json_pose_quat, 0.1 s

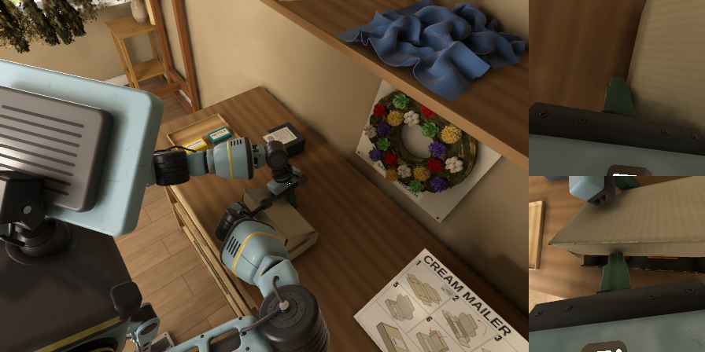R 528 4 123, 54 33 -77, 28 -94 -21, 0. L 688 9 54, 13 -41 -90, -99 -4 -12, 0. Base. Camera 251 -404 946, 37 50 -78, 82 -57 3
{"right": {"position": [0.528, 0.004, 0.123], "rotation": [0.145, -0.935, -0.104, -0.306], "gripper": 0.000}, "left": {"position": [0.688, 0.009, 0.054], "rotation": [0.103, 0.695, -0.685, 0.193], "gripper": 0.000}, "base": [0.000, 0.000, 0.000]}

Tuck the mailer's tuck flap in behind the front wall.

{"right": {"position": [0.526, 0.005, 0.110], "rotation": [0.144, -0.935, -0.103, -0.306], "gripper": 0.001}, "left": {"position": [0.690, 0.009, 0.040], "rotation": [0.104, 0.696, -0.684, 0.193], "gripper": 0.002}}
